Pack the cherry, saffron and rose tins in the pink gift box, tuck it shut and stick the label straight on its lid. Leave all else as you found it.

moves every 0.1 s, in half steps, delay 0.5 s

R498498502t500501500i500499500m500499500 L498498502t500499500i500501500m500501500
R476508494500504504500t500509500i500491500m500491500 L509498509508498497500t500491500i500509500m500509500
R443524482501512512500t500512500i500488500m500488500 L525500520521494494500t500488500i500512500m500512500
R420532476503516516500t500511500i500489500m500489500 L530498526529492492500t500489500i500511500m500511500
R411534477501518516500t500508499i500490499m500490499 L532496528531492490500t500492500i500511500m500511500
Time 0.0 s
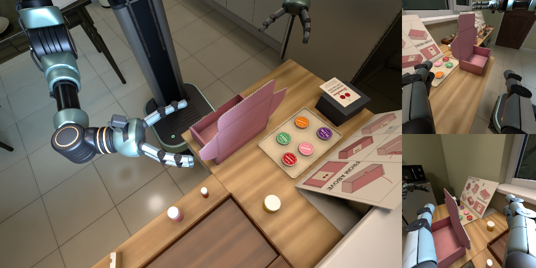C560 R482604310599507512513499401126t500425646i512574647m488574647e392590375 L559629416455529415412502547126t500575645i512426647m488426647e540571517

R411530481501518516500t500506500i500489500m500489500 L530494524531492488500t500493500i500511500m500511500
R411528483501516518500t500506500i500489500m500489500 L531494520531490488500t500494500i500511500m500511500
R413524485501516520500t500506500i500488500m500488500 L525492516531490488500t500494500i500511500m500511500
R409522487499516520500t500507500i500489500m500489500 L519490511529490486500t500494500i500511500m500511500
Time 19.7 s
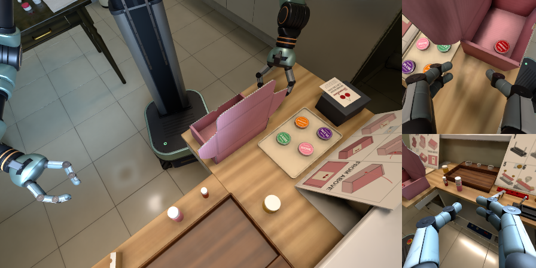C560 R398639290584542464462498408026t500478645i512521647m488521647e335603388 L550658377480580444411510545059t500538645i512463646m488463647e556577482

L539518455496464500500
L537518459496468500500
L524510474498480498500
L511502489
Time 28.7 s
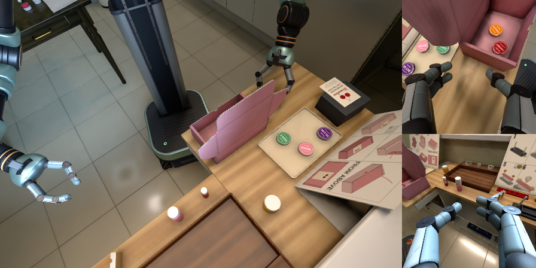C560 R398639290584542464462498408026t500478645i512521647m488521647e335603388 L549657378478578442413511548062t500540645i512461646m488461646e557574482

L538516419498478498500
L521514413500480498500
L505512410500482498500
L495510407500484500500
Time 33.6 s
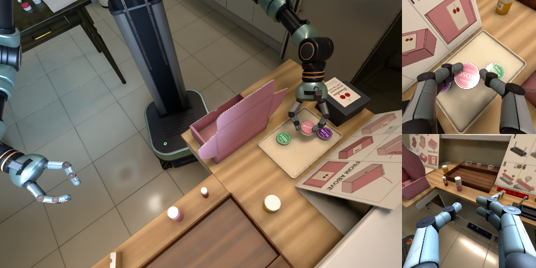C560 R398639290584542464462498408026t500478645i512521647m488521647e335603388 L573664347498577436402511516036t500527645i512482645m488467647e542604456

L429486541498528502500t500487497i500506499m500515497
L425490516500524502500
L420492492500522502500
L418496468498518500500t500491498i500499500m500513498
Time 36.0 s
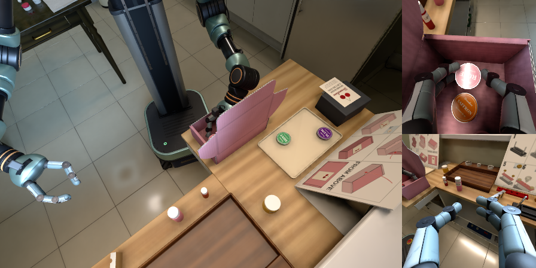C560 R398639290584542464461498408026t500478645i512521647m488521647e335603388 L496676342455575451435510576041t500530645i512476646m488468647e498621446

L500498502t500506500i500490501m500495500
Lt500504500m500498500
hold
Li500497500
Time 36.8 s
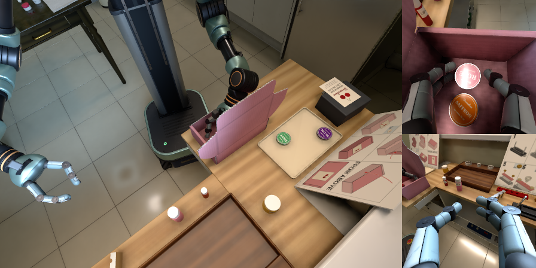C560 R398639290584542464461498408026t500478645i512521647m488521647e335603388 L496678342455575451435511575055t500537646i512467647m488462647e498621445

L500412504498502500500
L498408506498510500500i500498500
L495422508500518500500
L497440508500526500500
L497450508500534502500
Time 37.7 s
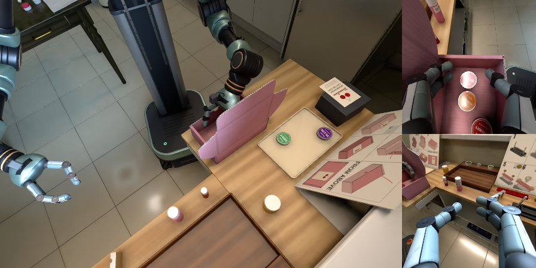C560 R398639290584542464462498408026t500478645i512521647m488521647e335603388 L495660343452575454440511580060t500539646i512462647m488462647e500621446

L500496504
hold
hold
hold
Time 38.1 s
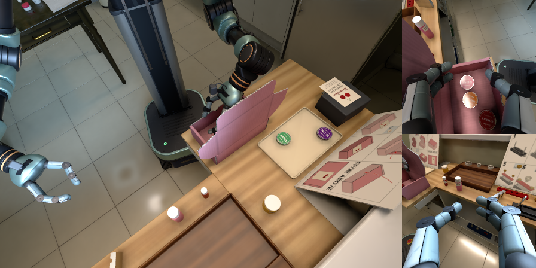C560 R398639290584542464461498408026t500478645i512521647m488521647e335603388 L494650345441574468463511592060t500539646i512462647m488462647e505620440

B499501504
B494502517
B488504534
B482506549
B479507558
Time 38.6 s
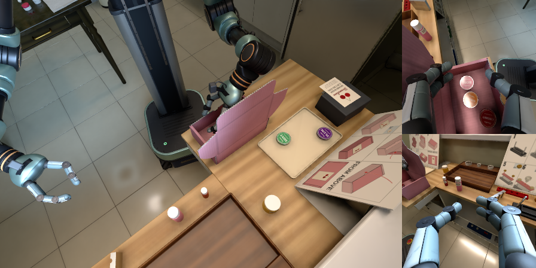C560 R398639290584542464461498408026t500478645i512521647m488521647e335603388 L493649345441574469466511593060t500539646i512462647m488462647e506620438

B477508564
B478508564
B480507557
B485505543
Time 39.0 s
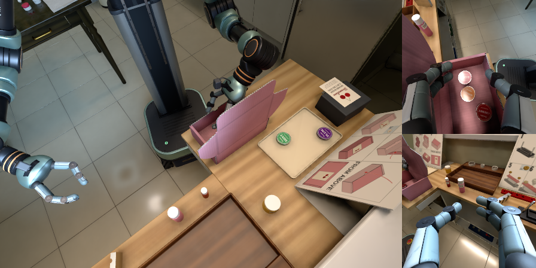C560 R406640290585542469466499406026t500478645i512521647m488521647e338603386 L498650350442575467461511591060t500539646i512462647m488462647e506620445

B490503529
hold
hold
hold
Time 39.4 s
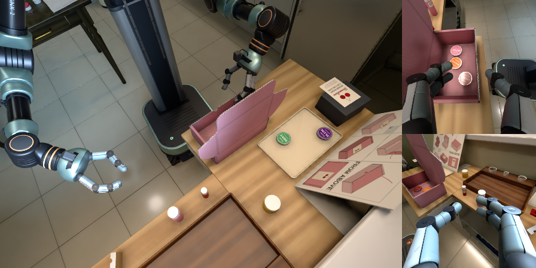C560 R435639299590542485484498401026t500478645i512521647m488521647e350603380 L515649376449574456445511583060t500539646i512462647m488462647e505620469

hold
hold
hold
hold
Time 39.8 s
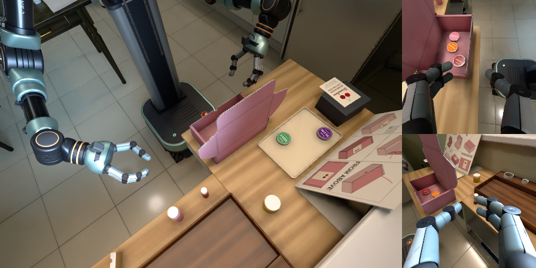C560 R449639305591542493494498400026t500478645i512521647m488521647e357603377 L521649389454574451437511577060t500539646i512462647m488462647e503620480

hold
R506494502500498500500i500499500m500499500 L504500496500502500500
R535476513500484500500t500502499i500498499m500498499 L520510469500508500500
R568458523500470502500t500507498i500495499m500495499 L539522441500516500500
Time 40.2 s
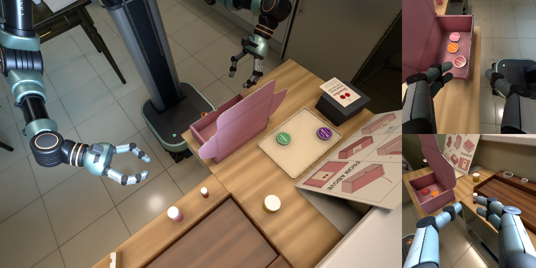C560 R448639304591542493493498400026t500478645i512521647m488521647e357603377 L521649387454574452438511577060t500539646i512462647m488462647e502620480

R586450525502464502500t500502500i500498500m500498500 L550528426498522502500
R590450525502464502500t500505499i500496499m500496499 L549526429498520502500
R588448527500464502500t500497502i500502501m500502501 L529514460500512500500
R584446528500462502500t500497501 L507502490500504498500
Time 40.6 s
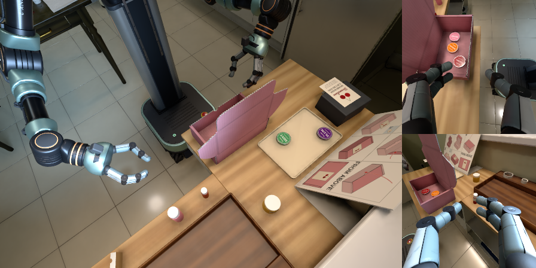C560 R448639305591542494494498400026t500478645i512521647m488521647e357603377 L521649387453574452438511578060t500539646i512462647m488462647e503619479

R582444528500462502500
R584446528500464502500
R582452526502466502500
R575456522502468502500
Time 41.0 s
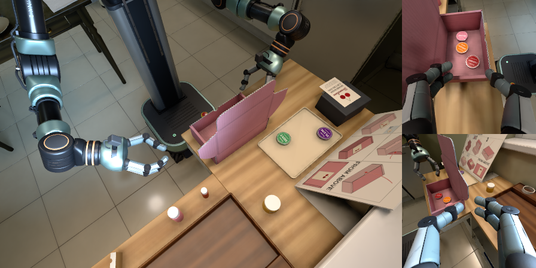C560 R465630310589543516518499402019t500482644i512518646m488518646e374606370 L530655373446573459449511585060t500539646i512462647m488462647e513613460

R549468516500480500500
R519484509500492500500
R502494504
R498496502
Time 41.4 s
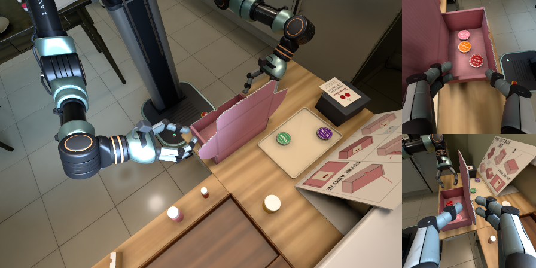C560 R484619316581544540545500410023t500479645i512519647m488519647e399602362 L531655371446574460451511586060t500539646i512462647m488462647e514612458

hold
hold
hold
hold
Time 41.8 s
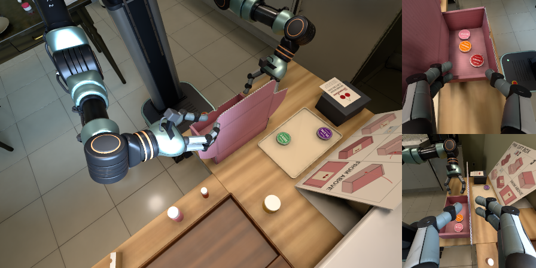C560 R495613319573544553558501419024t500479645i512519647m488519647e413595358 L532656371446574460451511586060t500539646i512462647m488462647e514612458

hold
R500496504
L500498502
hold
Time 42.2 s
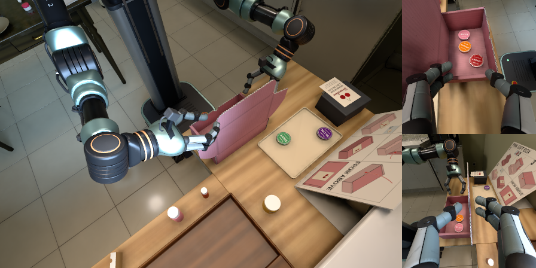C560 R495612319573544553558501419024t500479645i512519647m488519647e413595358 L531656371446574460451511586060t500539646i512462647m488462647e514612458

hold
R498498502
R504502506t500503499i500498499m500498499 L498502502
R515508513t500511496i500492497m500492497 L498512502
R523512520t500504499i500497499m500497499 L500518502
R523512520t500510496i500491497m500491497 L500516502
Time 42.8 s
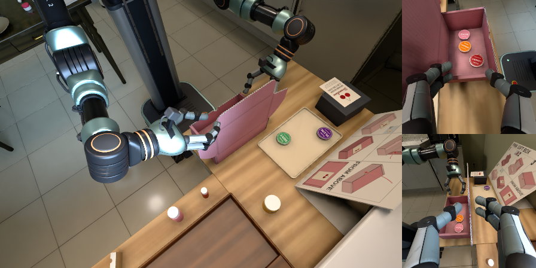C560 R495612319573544553558501419024t500479645i512519647m488519647e413595358 L531656371446574460451511586060t500539646i512462647m488462647e514612458

R523510520t500499501i500500501m500500501 L500512502
R521510518t500507498i500495499m500495499 L498512502
R515508515t500494503i500505502m500505502 L498510502
R505504508
R502500502
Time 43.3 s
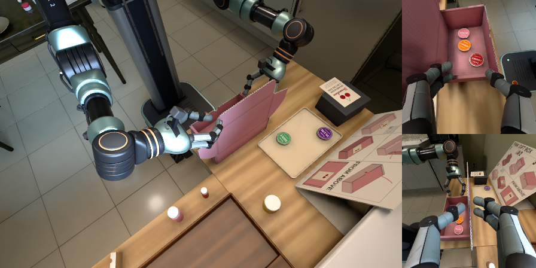C560 R498614321573544553558501419012t500486643i512515645m488515645e415596359 L531658371446574460451511586060t500539646i512462647m488462647e514612458

Rt500497501
Rt500504501i500496501m500496501 Lt500501500
hold
Rt500505500i500495500m500495500
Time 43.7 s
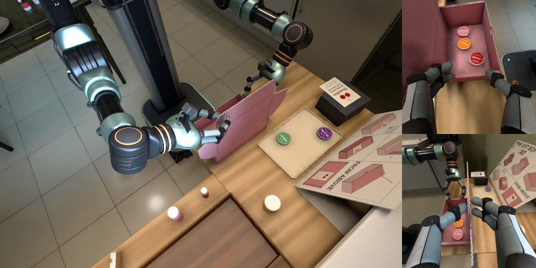C560 R502617325573544553558501419006t500489643i512512645m488512645e418597361 L531660371446574460451511586060t500539645i512462647m488462647e514612458

Rt500506500i500494500m500494500
Rt500506500i500494500m500494500
Rt500505500i500494500m500494500
Rt500501499i500499499m500499499
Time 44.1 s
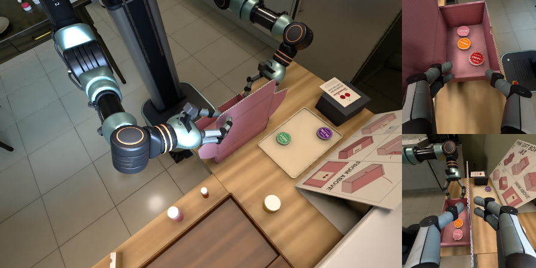C560 R503617325573544553558501419016t500483645i512516646m488516646e418597362 L531660371445574460451511586060t500539645i512462647m488462647e514612458

Rt500512494i500491496m500491496
Rt500523487i500483491m500483491
Rt500529481i500477487m500477487 Lt500500501
R496498504492500495500
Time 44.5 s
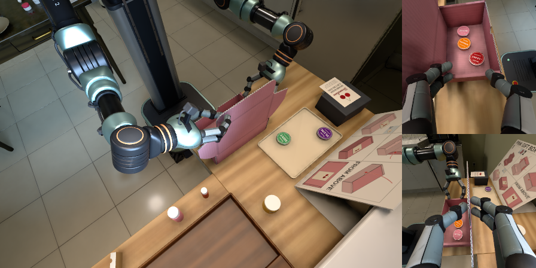C560 R503617325573544553558501419002t500490646i512509647m488510647e418597362 L531660371445574460451511586060t500539645i512462647m488462647e514612458

R493498508481500487500i500477487m500477487
R491498509473500482500
R491498509471498480500
R491500509471498480500
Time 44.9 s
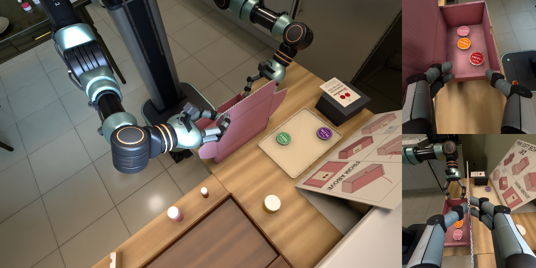C560 R503617325573544553558501419000t500493645i512507646m488507646e418597362 L531660371445574460451511586061t500539645i512462647m488462647e514612458

R491500509470498478500
R491502509470498478500i500475486m500479488
R491502509469498480500
R491504509469498480500i500473485m500480489 Lt500501500
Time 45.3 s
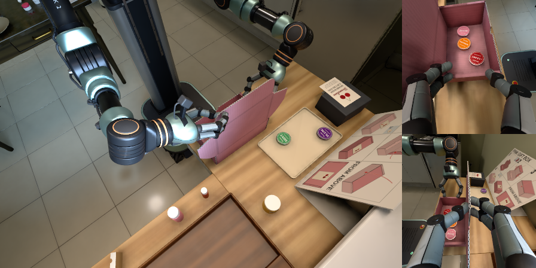C560 R502617326577544546557483420000t500493644i512508646m488506646e414601365 L531660371445574460451510586060t500539646i512462647m488462647e514612457

R491504509469498480500
R491506509469498480500
R491508509467498482500
R491510509467496482500t500527483i500470484m500482490
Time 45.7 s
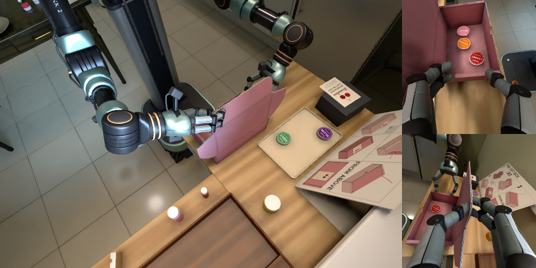C560 R501617328583540538554458427000t500494644i512510647m488505645e409607371 L531660371445574460451511586060t500539646i512462647m488462647e514612457

R491512509467496482500
R491514509467496484500
R491514509467496485500 Lt500502501
R493516510465496485500
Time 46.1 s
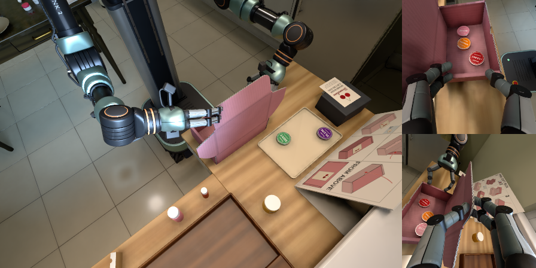C560 R499618330589535531546435440000t500494644i512511647m488504645e403611376 L531660371445574460451511586060t500539645i512462647m488462647e514612457

R493516508465496485500
R493518508465496487500
R496518506465498487500
R496518506465498487500
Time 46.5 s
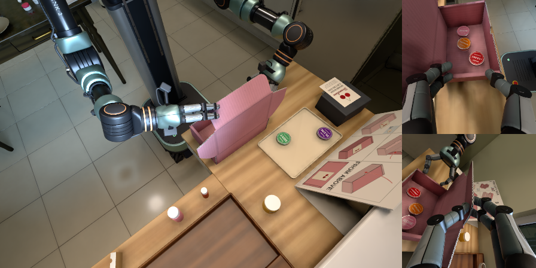C560 R497620332592529525537417458000t500494644i512511647m488505646e399614381 L531660371445574460451511586060t500539645i512462647m488462647e514612457

R496518506465500489500 Lt500502500
R498518504465500491500
R498518504463500491500
R498516502463502491500
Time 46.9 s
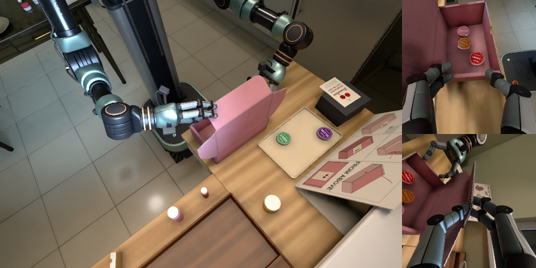C560 R496623334595525521528406481000t500494644i512511647m488505646e395616386 L531660371445574460451511586060t500539646i512462647m488462647e514612457

R498516502465504491500 Lt500501500
R500516502465504491500
R500516500464506493500
R500514500464506493500
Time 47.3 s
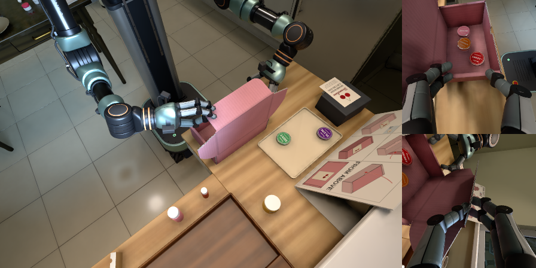C560 R496626335597521516520402506000t500493645i512510646m488505646e393618390 L531660371446574460451511586061t500540646i512462647m488462647e514612457

R502514498464508493500
R502516498464510493500t500529481m500483491
R502514498464510493500
R502510498472510496500
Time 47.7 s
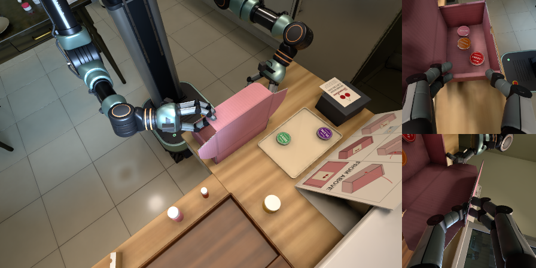C560 R496630335598518510514405528000t500493645i512510646m488505646e392619394 L531660371445574460451511586061t500540645i512462647m488462647e514612457

R502504500484506499500
R500500500t500530480i500473486m500484491
hold
hold
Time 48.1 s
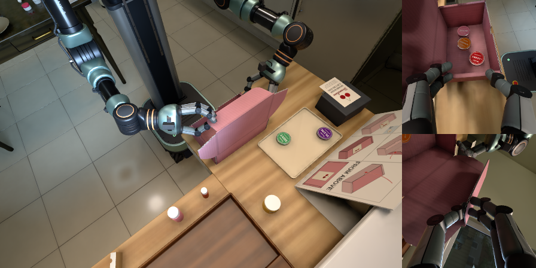C560 R496633335599513500511416553000t500492646i512510646m488504645e392620399 L531660371446574460451511586061t500540645i512462647m488462647e514612457

hold
R498494502512502507500t500517491i500486494m500492496
R496490502525500512500t500499500i500499500m500499500
R496488502531498514500t500498500i500502500m500502500
R496488504533496515500t500498500i500503500m500503500
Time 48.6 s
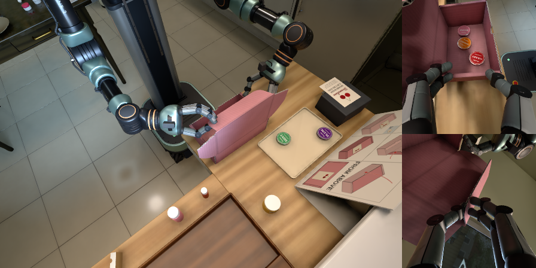C560 R496634334599510497510421561000t500491646i512509646m488504645e392620401 L531660371446574460451511586061t500539645i512462647m488462647e514612457

R496490504533496515500t500497499i500504500m500504499
R498488502533496513500t500492499i500508500m500509500 Lt500501501
R500486502535498511500t500489499i500514500m500515500
R500486502535498511500i500514501m500516501
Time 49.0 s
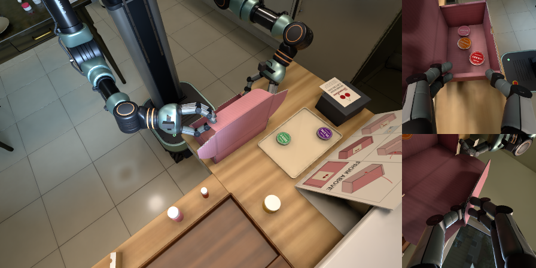C560 R496633335599516499514414550000t500489646i512509646m488505646e391620400 L531660371446574460451511586060t500539645i512462647m488462647e514612457

R500486500533498511500t500496500i500512500m500509501
R500486500535498511500i500507500m500502500
R498482498535500511500m500498500
R494482496533502511500i500497500
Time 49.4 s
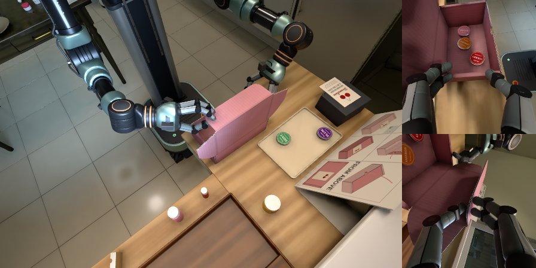C560 R495631335597525507522406527013t500484646i512516646m488512645e391619396 L531660371445574460451511586060t500539645i512462647m488462647e514612457

R481484487531506512500i500493500 Lt500501500
R470486476531510516500i500491500
R466488471529512518500
R468490472529512518500
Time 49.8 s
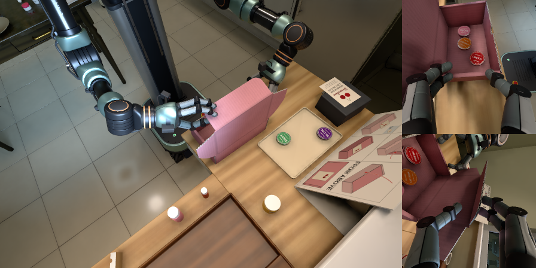C560 R495628335594529516529404502031t500478645i512530646m488523646e393618391 L531660371445574460451511586061t500539646i512462647m488462647e514612457

R474494474529512518500
R478498474529512520500
R484502475529512520500
R486502475529512520500 L500502504
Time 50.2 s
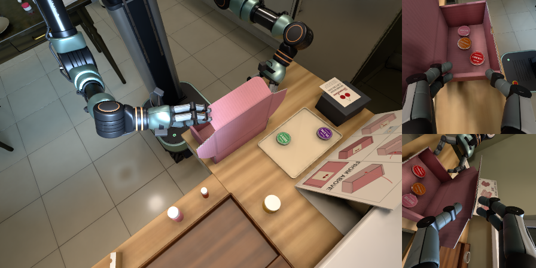C560 R490625331592535518539411477027t500478645i512524646m488521646e391616385 L531660371445574460451511586061t500539646i512462647m488462647e514612457

R488500475527512520500 L507484509
R486502477527512520500 L519462515498498500500t500496500i500504500m500505500
R486502479529514520500 L537444519496494504500t500488500i500512500m500512500
R486500479529514518500 L551438520495490508500t500488500i500512500m500512500
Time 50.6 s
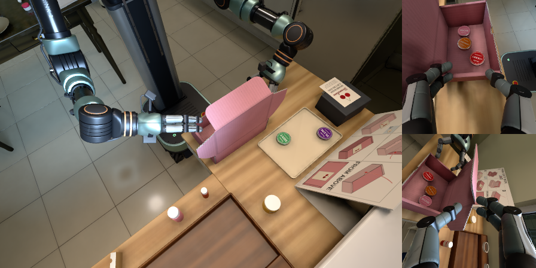C560 R484625325588544519548424455026t500478645i512521646m488521646e388613379 L531660371445574460451511586061t500539646i512462647m488462647e514612457

R490504479529512518500 L567434521495484510500t500488500i500512500m500513500
R495510482527512520500 L573436519495480514500t500495499i500504499m500505499
R501514484527512520500 L572436509493482514500t500485495i500511497m500512496
R505516486529512520500 L563442493495484512500t500497499i500502499m500503499
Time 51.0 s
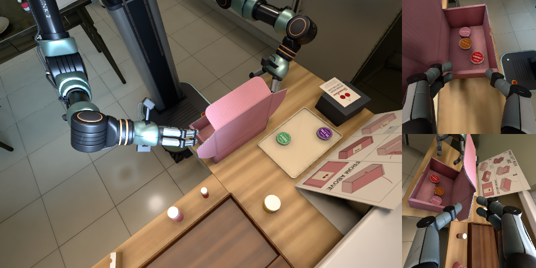C560 R482626320583552521552441438026t500478645i512521646m488521646e389610373 L534657373446574459450511586060t500539646i512462647m488462647e516612459

R505520486527512520500 L543458463497490508500t500488497i500509498m500510498
R505518488523510516500 L521472437498496502500t500503503i500499502m500498502
R502512494515508509500 L506484448t500494499i500505499m500505499
R500504498506504504500 L500494478t500506502i500497501m500495501
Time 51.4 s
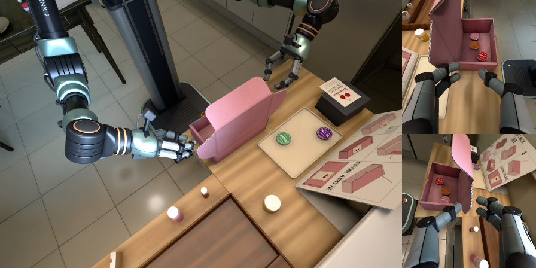C560 R480628315576559525552467421026t500478645i512521646m488521646e393607368 L549641377446567450439509578032t500525645i512476646m488477647e526609465

L498496498i500498501
R500496504500500500500
Lm500498501
hold
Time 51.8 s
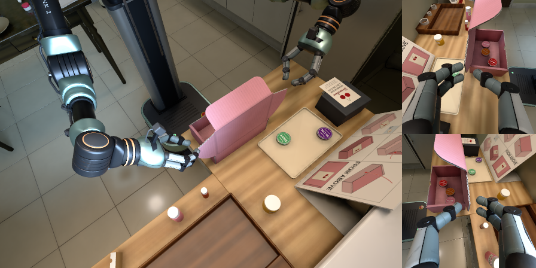C560 R481632312571563532548490413026t500478645i512521646m488521646e400603363 L557633367446564445434508574019t500518644i512481646m488483646e534602458

hold
hold
R505506510496500500500t500501500 L488506495498500500500t500499500i500501500m500501500
R513516517494500498500t500504499i500498500m500498500 L479516490494500498500t500496499i500504499m500504499
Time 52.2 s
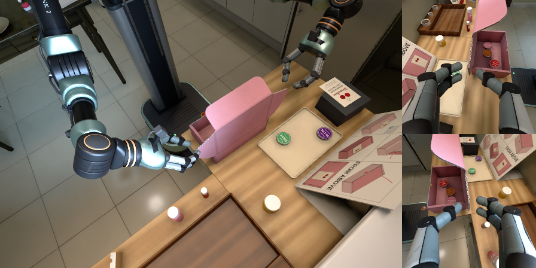C560 R481633312570564532547492412026t500478645i512521646m488521646e401603363 L557633366446564445434508574025t500522645i512480647m488479646e534601456

R517520515t500503500 L477520488t500497500i500504500m500504500
R519518511t500502499m500499500 L481520485t500498500i500502500m500502500
R521518510t500506498i500496499m500496499 L483518483t500495499i500504499m500504499
R519518511t500501500i500500501m500500501 L485516485t500499500i500501500m500501500
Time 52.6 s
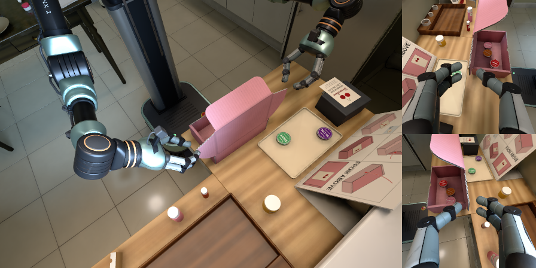C560 R481633312570564532547491412026t500478645i512521646m488521646e401603363 L557633365446564445434509574026t500522645i512479647m488479647e534601456

R511510509t500503499i500498499m500497499 L488510493t500496499i500504499m500504499
Rt500498502i500499501m500499501 Lt500501501i500499501m500499501
Rt500501500i500498499m500498499
Rt500500502i500498501m500498501 L500496502t500498501i500503501m500503501
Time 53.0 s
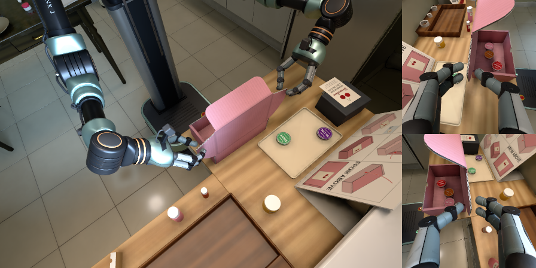C560 R485637315571563530547489412021t500481645i512519646m488520646e403605366 L553638362447563443434511574020t500519645i512483647m488482647e530603455

Rt500504500i500496500m500496500 Lt500496500i500505500m500505500
Lt500495500i500506500m500506500
Rt500505500i500495500m500495500 Lt500495500i500506500m500506500
Rt500505500i500496500m500496500 L498498502t500496500i500506500m500506500
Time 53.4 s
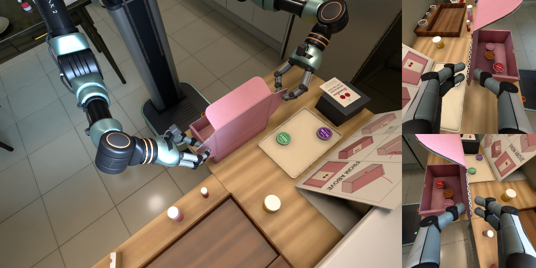C560 R488639316571564530547489412017t500483645i512518646m488517646e405605367 L551640360447563443434511574015t500517645i512485646m488484646e529603453

Ri500496500m500496500 Lt500495500i500506500m500506500
Rt500505500i500495500m500495500 Lt500495500m500505499
Rt500505500i500495500m500495500 Lt500498499i500503499m500502499
Rt500502500i500495500m500495500 Lt500495497i500506497m500505497
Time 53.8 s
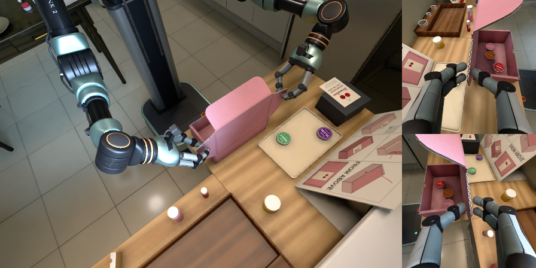C560 R488640316571564530547489412010t500486645i512514646m488514646e405605367 L551640360447563443434511574007t500513645i512489647m488488647e529603453

Rt500502499i500498499m500498499 Lt500491495i500509495m500508496
Rt500507496i500496497m500495497 Lt500490495
Rt500511494i500493496m500493496 Lt500489495m500508497
R498498502500504500500 L498498504500498500500
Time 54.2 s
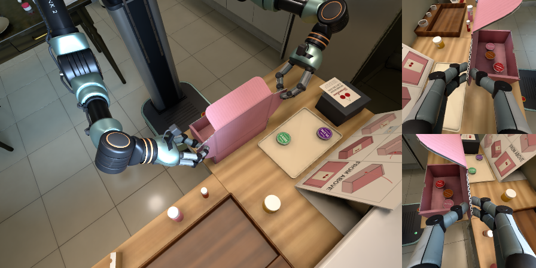C560 R488639316571564530547489412001t500491646i512510647m488509647e405605367 L551640360447563443434511574000t500510646i512493648m488493647e529603453

R495498508502516500500t500510495i500492497m500492497 L493498508502486500500
R491498515502528500500 L489498513502472500500
R488496521502534502500 L485498517502466502500
R490496521504534502500 L483498517502466504500
R495498520506534500500 L483498513504464504500
R497500520506536500500 L481498511504464504500
